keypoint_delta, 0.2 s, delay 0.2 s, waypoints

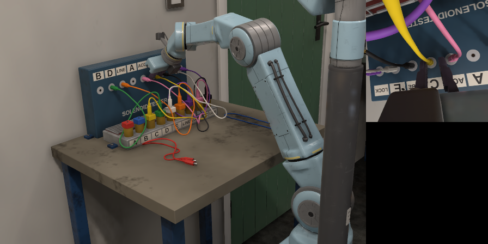R -99 346 1411, -50 70 51, -71 -1 -70, 22. Camera 504, -2 34 94, 100 5 0

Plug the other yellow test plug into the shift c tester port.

R520480480500500500500500500
